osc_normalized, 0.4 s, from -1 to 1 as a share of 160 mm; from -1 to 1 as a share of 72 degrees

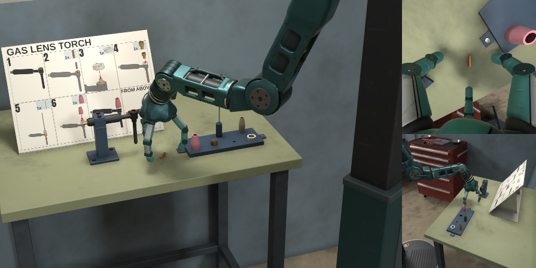R 525 88 895, 0 0 -100, -99 16 0, 101, tips 0 -63 153, 49 28 152, -49 28 152. Base. Camera -682 1144 1771, 62 -63 -46, -72 -70 -2

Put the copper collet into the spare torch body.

[0.001, 0.000, -0.040, 0.000, 0.000, 0.000, 0.05, 0.000, 0.063, 0.000, -0.076, -0.044, -0.050, 0.076, -0.044, -0.050, 0.000, 0.000, 0.000]
